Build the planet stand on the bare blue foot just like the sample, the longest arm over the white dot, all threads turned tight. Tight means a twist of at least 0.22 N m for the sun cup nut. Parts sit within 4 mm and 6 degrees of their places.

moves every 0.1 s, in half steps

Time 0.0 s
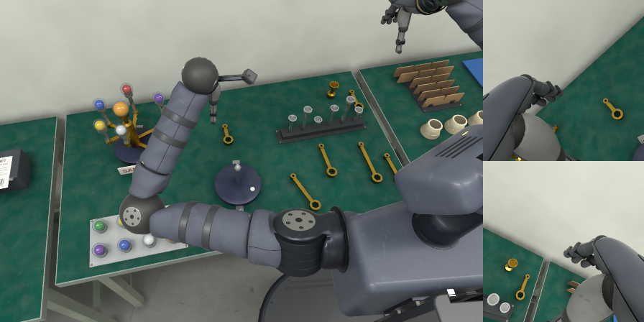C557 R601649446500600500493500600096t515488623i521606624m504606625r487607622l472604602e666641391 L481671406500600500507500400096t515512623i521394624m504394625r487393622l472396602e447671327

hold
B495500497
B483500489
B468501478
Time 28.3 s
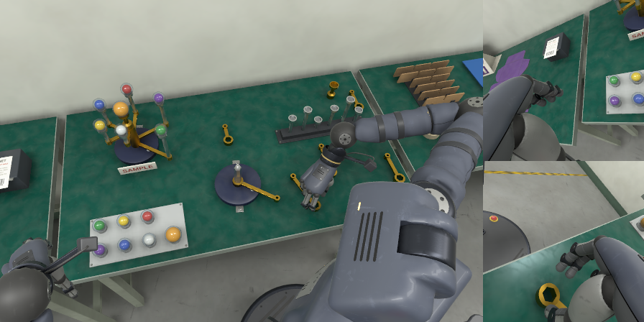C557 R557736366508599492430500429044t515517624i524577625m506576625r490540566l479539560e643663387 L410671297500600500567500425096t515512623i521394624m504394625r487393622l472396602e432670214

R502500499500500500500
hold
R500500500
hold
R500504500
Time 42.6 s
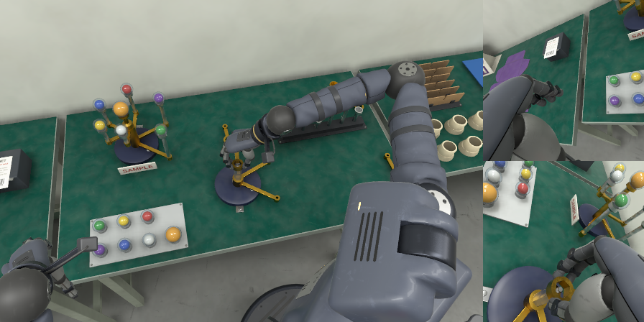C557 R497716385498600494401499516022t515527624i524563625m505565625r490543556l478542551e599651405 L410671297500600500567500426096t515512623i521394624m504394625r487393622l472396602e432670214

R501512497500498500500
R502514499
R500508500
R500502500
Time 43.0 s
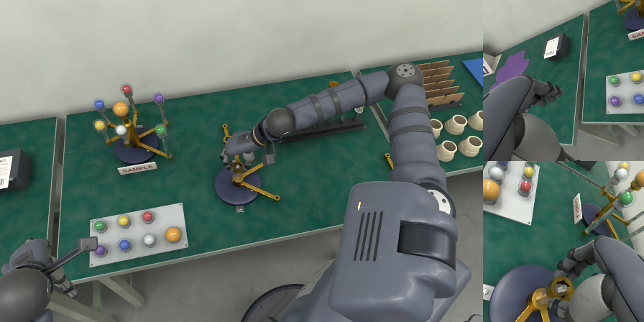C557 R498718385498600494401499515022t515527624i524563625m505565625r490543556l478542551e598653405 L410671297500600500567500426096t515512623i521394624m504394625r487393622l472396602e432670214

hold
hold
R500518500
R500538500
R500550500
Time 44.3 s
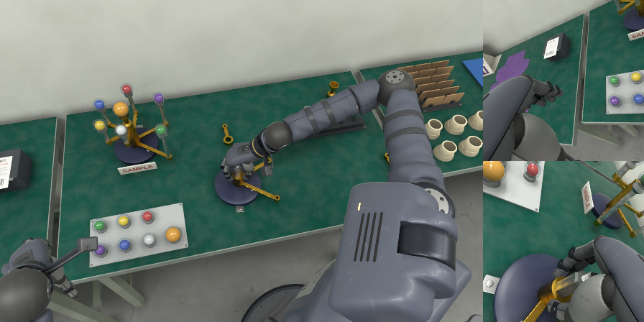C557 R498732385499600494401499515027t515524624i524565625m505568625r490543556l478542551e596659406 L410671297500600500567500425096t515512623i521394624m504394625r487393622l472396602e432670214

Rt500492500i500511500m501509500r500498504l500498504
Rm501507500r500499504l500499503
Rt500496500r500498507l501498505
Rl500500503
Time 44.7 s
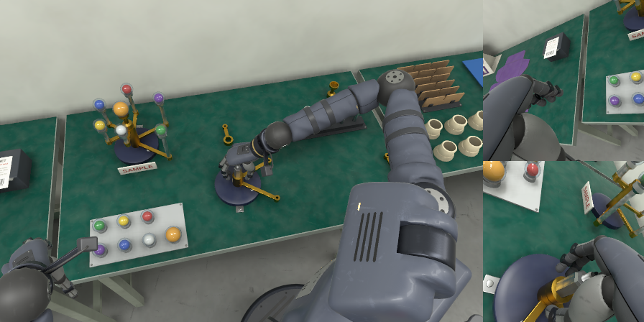C557 R498732385499600494401500515044t514517624i524576625m506576625r490541561l478540555e596659406 L410671297500600500567500425096t515512623i521394624m504394625r487393622l472396602e432670214

Rr500499505l500500503
Rr500500502l500500502
Rr500500502
Rl501500501
Rl501500501
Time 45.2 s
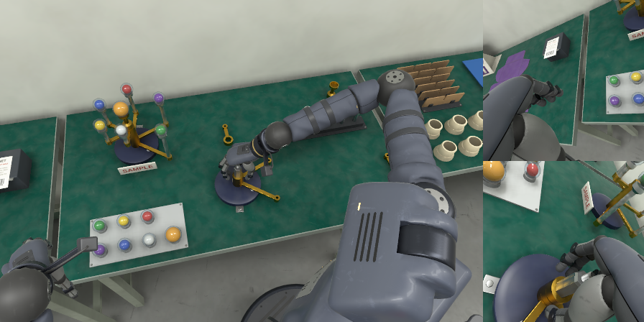C557 R497732385499600494401499515044t514517624i524577625m506576625r490540566l478540558e596659406 L410671297500600500567500425096t515512623i521394624m504394625r487393622l472396602e432670214

R500496500
R500472500
R500446500l500499501
R502426499
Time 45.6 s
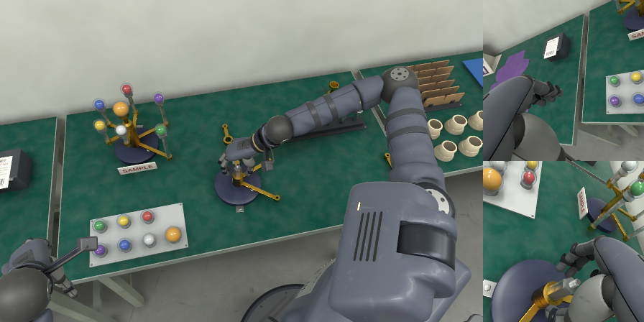C557 R497724385498600494401499515044t514517624i524577625m506576625r490540566l479539559e597656405 L410671297500600500567500426096t515512623i521394624m504394625r487393622l472396602e432670214

R504412500
R518404509e531456491
R537404515e552460487
R567420524498498501500e582480480
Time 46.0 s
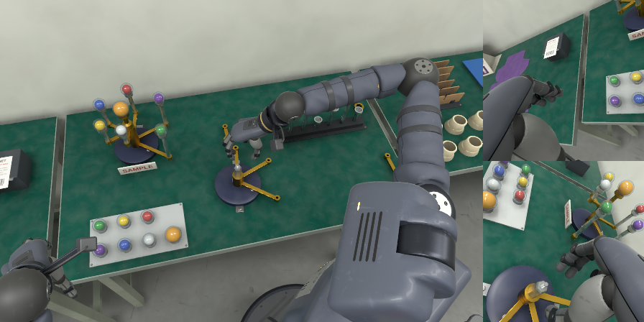C557 R503703387498600494401499515044t514517624i524577625m506576625r490540566l478539560e605647403 L410671297500600500567500425096t515512623i521394624m504394625r487393622l472396602e432670214

R591444532497496499500
R605470533497496499500
R613490532499496498500
R617506530499496498500
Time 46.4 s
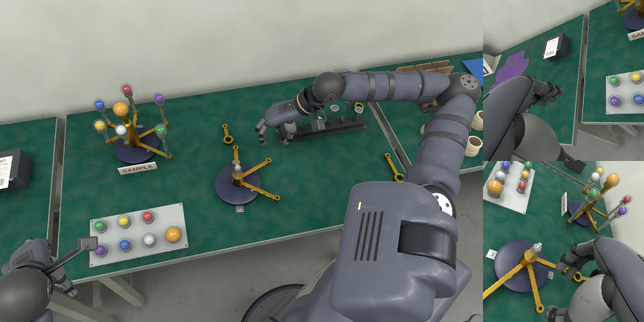C557 R524697393498600493401499512044t514517624i524577625m506576625r490540566l478539560e629652396 L410671297500600500567500425096t515512623i521394624m504394625r487393622l472396602e432670214

R618516524499496498500
R617524518499496498500
R617528516499496498500
R615532513497496499500
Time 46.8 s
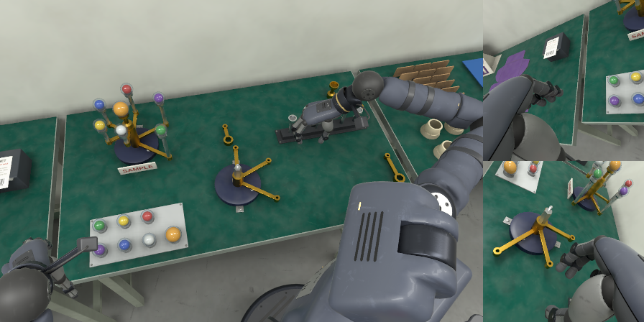C557 R550701398499600492400499510044t514517624i524577625m506576625r490540566l478539560e651662380 L410671297500600500567500425096t515512623i521394624m504394625r487393622l472396602e432670214

R613536509497496499500e569552411
R614538507499496498500e559550409
R612540503499496498500e548542410
R614542498499496498500
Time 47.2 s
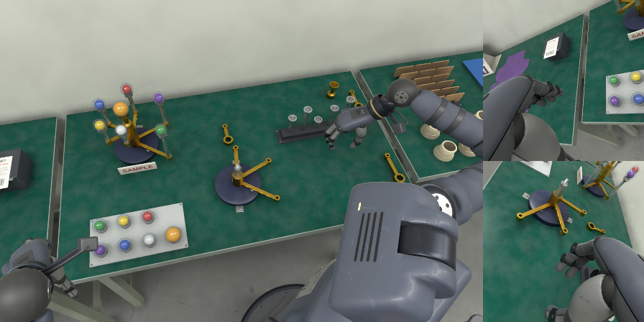C557 R579711399499600491400499506044t514517624i524577625m506576625r490540566l478539560e664673359 L410671297500600500567500426096t515512623i521394624m504394625r487393622l472396602e432670214

R611544497499496498500
R611546492499496498500
R610546490499496498500e516524422
R610548486499496498500e510524427
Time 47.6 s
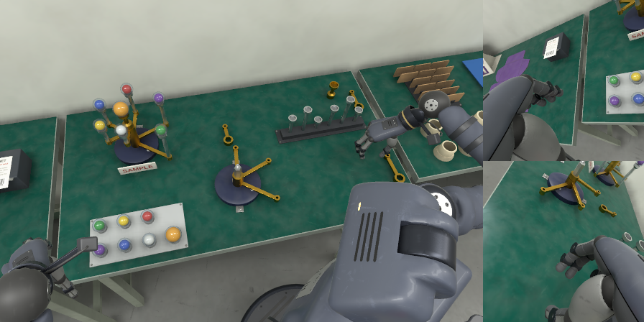C557 R603721397499600490400499504044t514517624i524577625m506576625r490540566l478539560e670679340 L410671297500600500567500425096t515512623i521394624m504394625r487393622l472396602e432670214

R608550482499496498500e506518434
R603552478e503514440
R594552476499498498500
R571546481
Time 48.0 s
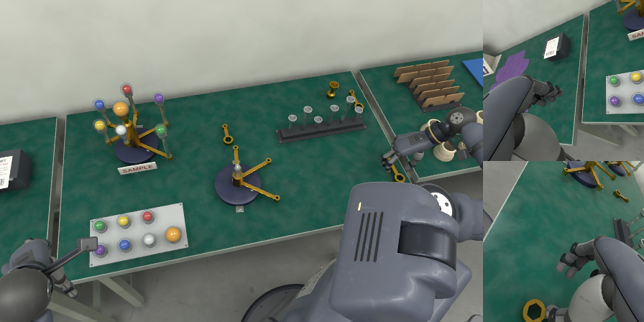C557 R625733392499599489400499502044t514517624i524577625m506576625r490540566l478539560e671682326 L410671297500600500567500425096t515512623i521394624m504394625r487393622l472396602e432670214

R545536488
R521520493
hold
hold
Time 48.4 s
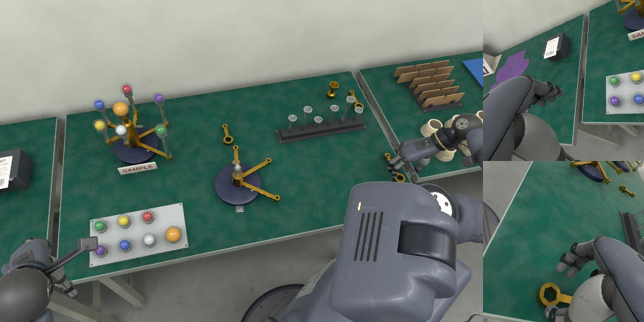C557 R629736391500599489400500502044t514517624i524577625m506576625r490540566l478539560e670683323 L410671297500600500567500426096t515512623i521394624m504394625r487393622l472396602e432670214

hold
hold
R500518500
R500538500t501504500i499496500m501495500
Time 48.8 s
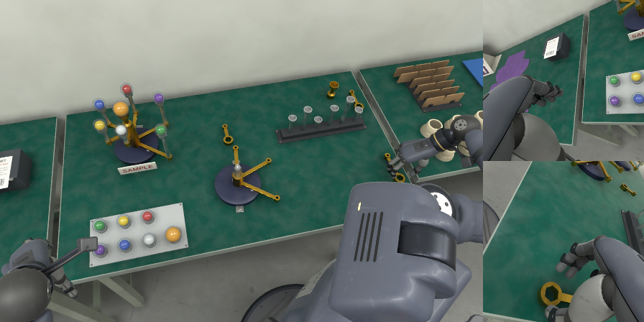C557 R629738391500599490400500502044t514517624i524577625m506576625r490540566l478539560e670683323 L410671297500600500567500425096t515512623i521394624m504394625r487393622l472396602e432670214

R500540500t501505500i499495500
R501534502i500495500m500495500
R500520500t500504500i500495500m500494500e496512502
Rt500503500i500495500m500495500
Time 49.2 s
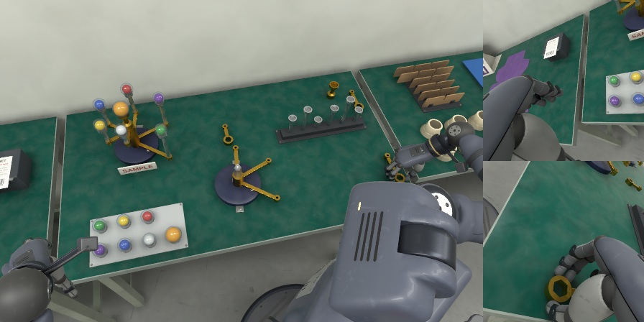C557 R629745391500599489400500502032t515522624i524570625m506569626r490540566l478539560e670685324 L410671297500600500567500426096t515512623i521394624m504394625r487393622l472396602e432670214

Rt500503500i500495500m500494500
Rt500504500i500495500m500494500
Rt500499500i500499500m500497500
Rt500510498i499496499m500496498r500500499l501500499
Rt502521494i499491497m499492496r500500497l501500497
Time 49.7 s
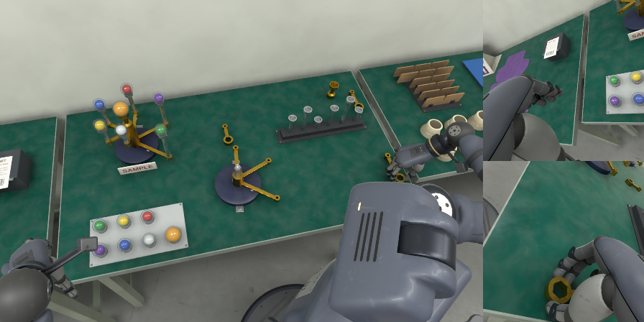C557 R629745391500599489400500502027t515523624i524566626m507565626r490540566l479539559e670685324 L410671297500600500567500426096t515512623i521394624m504394625r487393622l472396602e432670214

Rt503531490i498487496m499487494
Ri498487495r500500497l501500497
Rt502529490i498485495m500484493r500500497l501501497
R500496500t502529489
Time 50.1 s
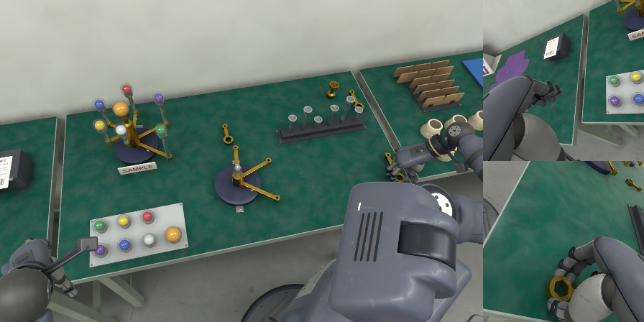C557 R629745391500599489400500502024t516526624i524565625m506565625r490540562l479539555e670685324 L410671297500600500567500426096t515512623i521394624m504394625r487393622l472396602e432670214

R498484501t502530489m499483493r500500497l500500498
R488468499r500501497l500500498
R461458498500496500500l500500498
R428456497500492500500m500483492r500501498l500501498
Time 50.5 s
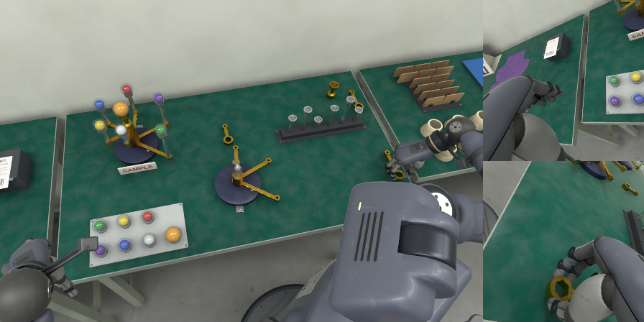C557 R625739390500599490400500501023t515527624i524564625m505565626r490540559l479540553e670683324 L410671297500600500567500425096t515512623i521394624m504394625r487393622l472396602e432670214

R406454497500488500500e500494538
R393456497500482500500r500501498l500501499e497496555
R385458496501478502500e494490575
R385460494501476502500e489486587
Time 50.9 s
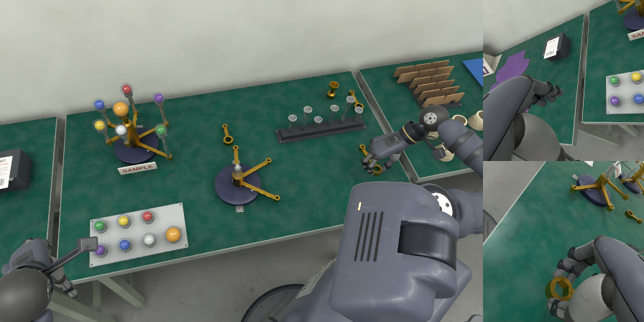C557 R602729390502599490401500488023t515526624i524564625m505565625r490541557l478541551e670681337 L410671297500600500567500426096t515512623i521394624m504394625r487393622l472396602e432670214

R386462493501474502500t502530488r499502499l500501500
R385462496501474502500
R385464494501476502500
R383464495501476502500
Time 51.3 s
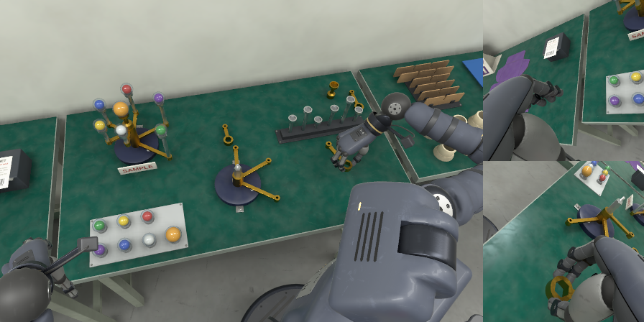C557 R580722389503600491404500470023t515527624i524564625m505565625r490543556l478542551e663674361 L410671297500600500567500426096t515512623i521394624m504394625r487393622l472396602e432670214

R383466495501474502500
R383466495501474502500
R383468495502476504500
R382470498502476504500e390432588
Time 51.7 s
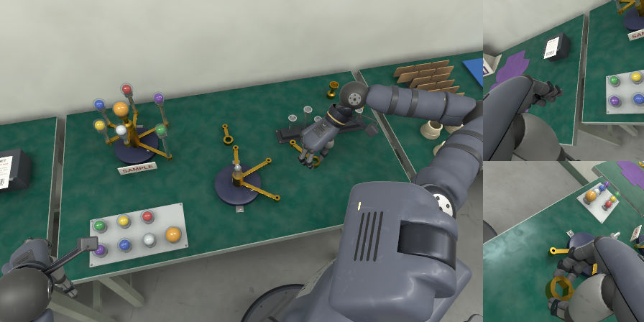C557 R551714387505600493413500450023t515527624i524564625m505565625r489543556l478542551e644660386 L410671297500600500567500426096t515512623i521394624m504394625r487393622l472396602e432670214

R382470498501476502500e378432577
R381472496501476502500e372442562
R378476495502474504500
R381480496502476504500
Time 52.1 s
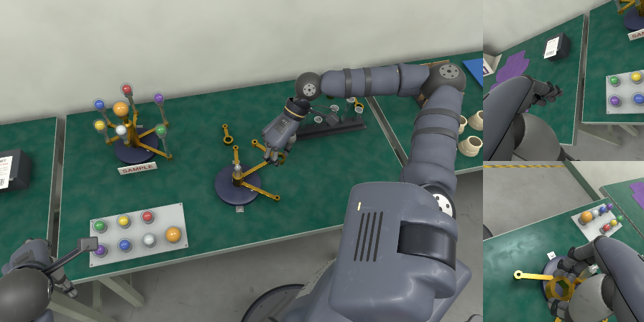C557 R524708386505600494425500434023t515527624i524564625m505565625r489543556l478542551e615647401 L410671297500600500567500426096t515512623i521394624m504394625r487393622l472396602e432670214

R383488495501480502500
R387498495501482502500e376490512
R412514496e403500505
R443530498501496502500e440512502
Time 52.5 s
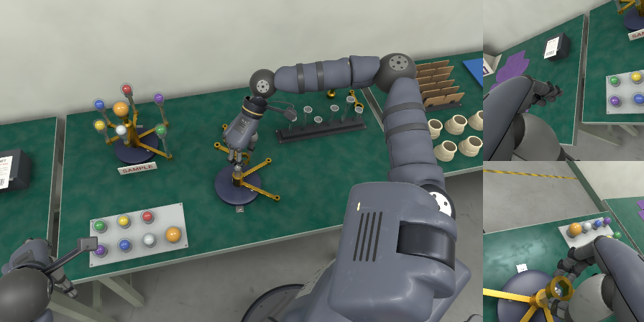C557 R501708385506600495434500425023t515527624i524564625m505565625r489543556l478542551e589645404 L410671297500600500567500426096t515512623i521394624m504394625r487393622l472396602e432670214

R476538501e470518502
R496538502
R503524501
R503508501501500502500
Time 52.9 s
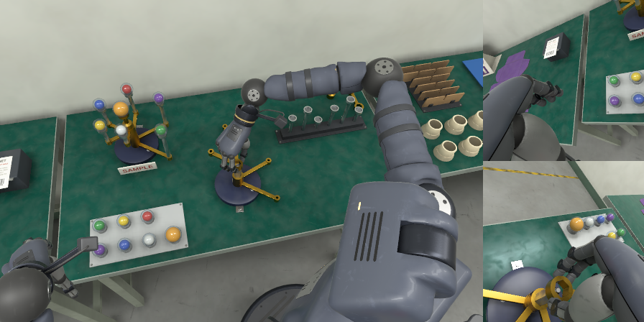C557 R497715385505600495434500425023t515527624i524564625m505565625r489543556l478542551e584649405 L410671297500600500567500425096t515512623i521394624m504394625r487393622l472396602e432670214

hold
R500498500
hold
hold
R502500499500496500500
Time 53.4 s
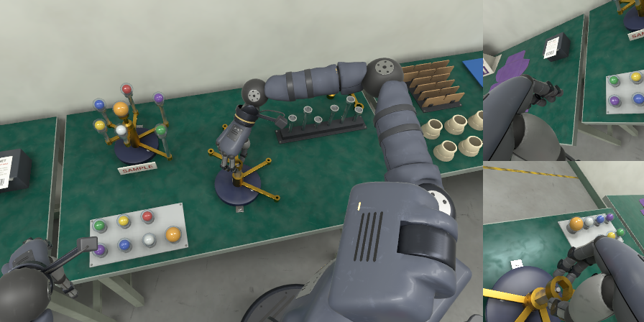C557 R497715385505600496434500425023t515527624i524564625m505565625r489543556l478542551e585649405 L410671297500600500567500425096t515512623i521394624m504394625r487393622l472396602e432670214

R503502501498490501500
R503506501498490501500
R503508501498492501500
R502512499
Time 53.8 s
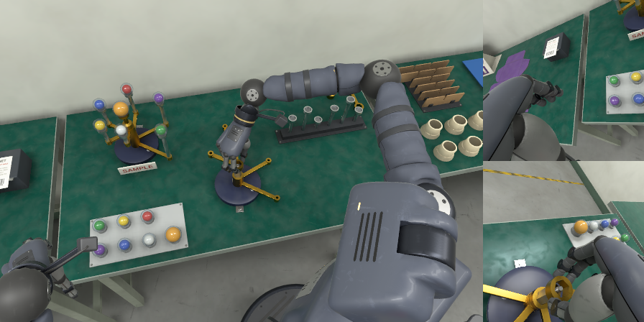C557 R498716385505600495439499421023t515527624i524564625m505565625r489543556l478542551e584651405 L410671297500600500567500426096t515512623i521394624m504394625r487393622l472396602e432670214

R502514499t501530489i497485495m500482491
hold
R500504500
hold
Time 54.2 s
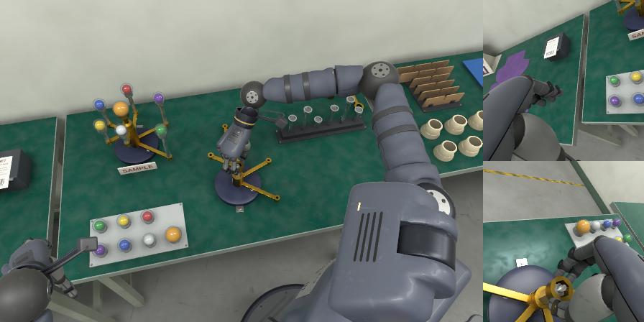C557 R498718385505600495440498420023t515527624i524564625m505565625r489543556l478542551e584652405 L410671297500600500567500426096t515512623i521394624m504394625r487393622l472396602e432670214

hold
R500522500
R500542500500502500500e494514501
R501544502
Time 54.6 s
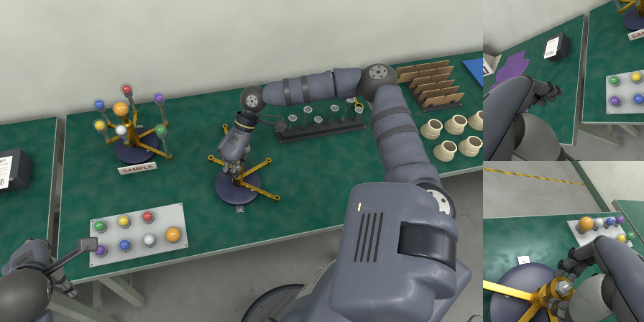C557 R498722385505600495440498420023t515526624i524564625m505564625r489543556l478542551e583654405 L410671297500600500567500426096t515512623i521394624m504394625r487393622l472396602e432670214

R500534500t501523493i498489497m501486494
R500518500t500508498i499496499m501495498
Rt500499500i500501500m500501500
Rt500498500i500502500m499502500
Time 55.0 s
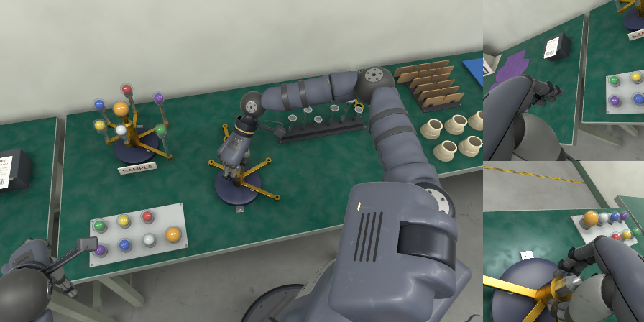C557 R498728385505600494439498421025t515525624i524565625m505566626r489543556l478542551e582656405 L410671297500600500567500426096t515512623i521394624m504394625r487393622l472396602e432670214

Rt500497500i500503500m499503500
Rt500497500i500504500m499503500
Rt500492500i500511500m500509500r500498503l501498503
Rt500494500i500508500m501508500r500499503l500499503
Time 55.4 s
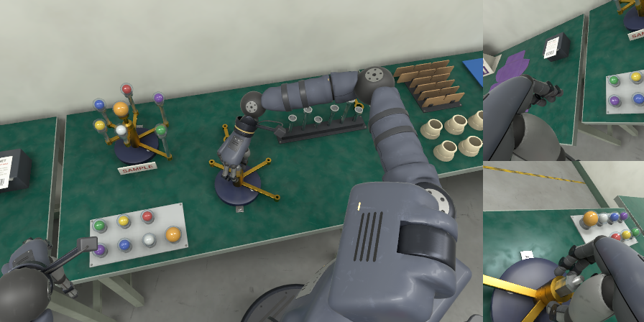C557 R498728385505600494439498421032t515522624i524569625m504569626r489543556l478542551e582656405 L410671297500600500567500425096t515512623i521394624m504394625r487393622l472396602e432670214

Rr500498507l501498505
Ri500501500r500500504l500500504
Rm501500499r500500502
Rr500500502l500500502
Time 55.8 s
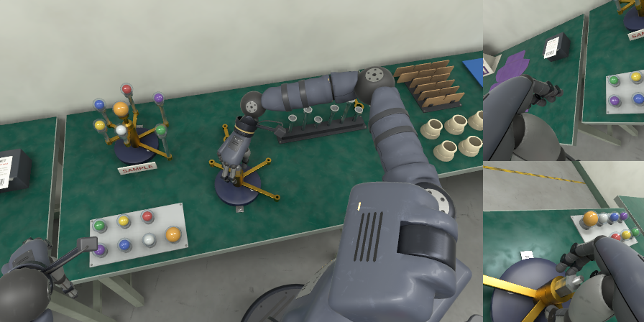C557 R498728385504600494439498421044t515516624i524576625m506576625r490541563l478540557e582656405 L410671297500600500567500426096t515512623i521394624m504394625r487393622l472396602e432670214

Rt500501500m501500500
Rr500500502
Rr500500502l501500501
R500494500
R500470500r500499501
R501442502l500499501
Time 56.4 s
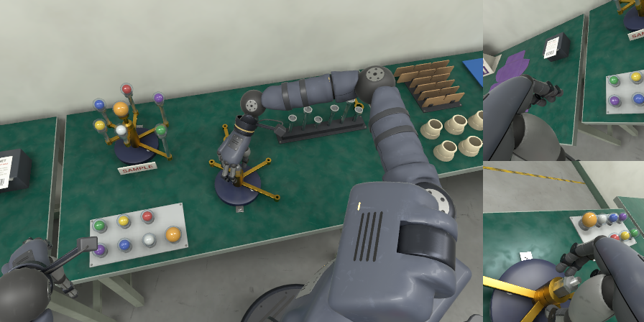C557 R498725385504600494439498421044t515517624i524576625m507576625r490541566l479540559e583655405 L410671297500600500567500426096t515512623i521394624m504394625r487393622l472396602e432670214

R505416504500506500500e521456496
R511400512500514500500e530444493
R526402534500534500500e559448492
R539414554499552498500
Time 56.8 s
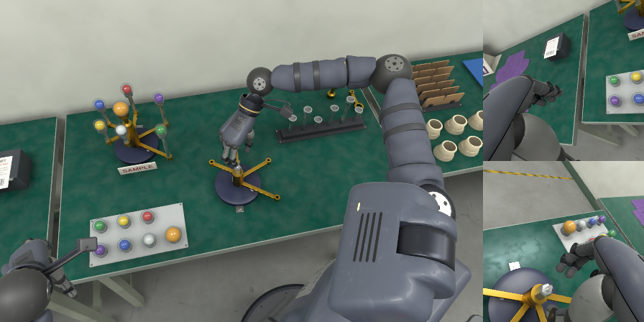C557 R500705389503600494429498430044t515517624i524576625m507576625r490540566l478539560e591644404 L410671297500600500567500426096t515512623i521394624m504394625r487393622l472396602e432670214

R548436563499564498500
R554458565499570498500
R555472564500572500500e591480476
R557482563500572500500e584494475
